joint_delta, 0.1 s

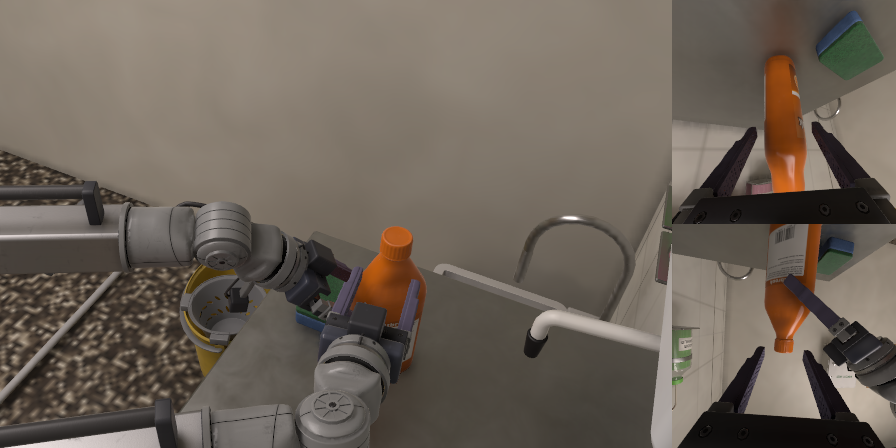R joints 9 143 177 77 -64 -84, 897 -96 243, 57 80 -21, -81 58 0, 56. L joints -15 129 176 -12 -42 16, 910 -31 136, 75 -6 -66, 8 100 0, 80. Torso joints 703. Camera 637 -559 793, 29 69 -66, 94 -35 5

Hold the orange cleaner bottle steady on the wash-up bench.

L502507507501502498500
